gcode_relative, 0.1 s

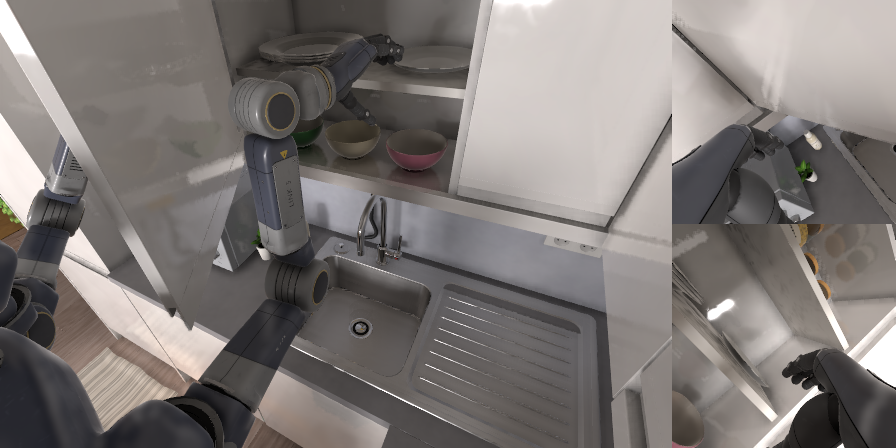R 626 -218 762, 72 -35 -60, 64 3 76, 88, tips 15 -5 125, 21 98 126, 4 98 125, -13 98 122, -28 98 105. L 534 226 556, 4 -6 -100, -100 2 -4, 96, tips 15 12 123, 21 -106 124, 4 -106 125, -13 -107 122, -28 -104 102. Camera 78 -449 949, 67 40 -63, 47 -88 -6

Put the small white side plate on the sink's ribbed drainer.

T1 G91 G1 X2.8 Y0.3 Z2.0 A4.0 B0.2 C3.7 S88.0
